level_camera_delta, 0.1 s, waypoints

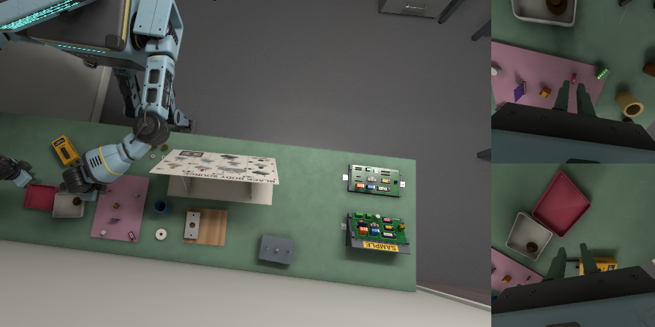R -811 1183 220, -1 100 1, -75 -1 66, 27. L -568 1239 182, 0 100 0, 12 0 99, 15. Base. Camera 1302, 0 97 23, 100 0 0

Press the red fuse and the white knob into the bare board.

R500500500500500500500 L500520500500500500500 B500500500
